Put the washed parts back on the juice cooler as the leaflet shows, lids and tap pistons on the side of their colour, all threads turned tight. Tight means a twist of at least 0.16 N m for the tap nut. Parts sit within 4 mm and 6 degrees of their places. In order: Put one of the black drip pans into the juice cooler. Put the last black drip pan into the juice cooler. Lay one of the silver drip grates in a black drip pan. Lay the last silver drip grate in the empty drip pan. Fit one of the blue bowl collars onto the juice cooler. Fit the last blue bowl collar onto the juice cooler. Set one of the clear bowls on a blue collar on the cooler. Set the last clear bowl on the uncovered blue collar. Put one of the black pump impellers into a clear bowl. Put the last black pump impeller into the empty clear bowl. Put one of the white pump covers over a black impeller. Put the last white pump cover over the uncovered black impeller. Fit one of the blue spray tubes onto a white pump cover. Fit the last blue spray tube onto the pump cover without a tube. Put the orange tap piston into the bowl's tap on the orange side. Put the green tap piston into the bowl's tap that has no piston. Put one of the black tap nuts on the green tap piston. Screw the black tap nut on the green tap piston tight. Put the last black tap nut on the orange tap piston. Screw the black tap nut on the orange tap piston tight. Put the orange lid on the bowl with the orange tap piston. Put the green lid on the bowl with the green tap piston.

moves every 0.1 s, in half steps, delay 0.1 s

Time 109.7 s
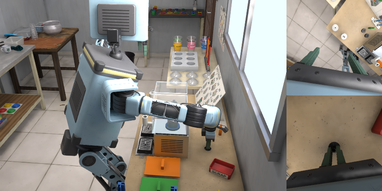C529 R586775574500600501487501401014e552682516 L492682716500600501536500407092e425659736

R500442500
R500414500e497452477
R500398500e495444476
R500390500e493442477
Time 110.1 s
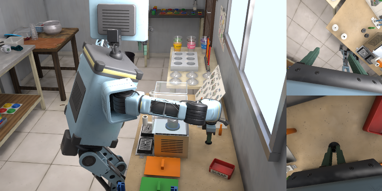C529 R586760574500600501488501401014e551676512 L492682716500600501536500407092e425659736

R500392500
R500392500
R498394499
R491394500e489450486
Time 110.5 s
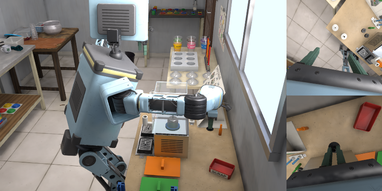C529 R586736574500600501488501401014e550665508 L492682716500600501536500407092e425659736

R482394501
R478394501
R478394501
R478396501e485456494
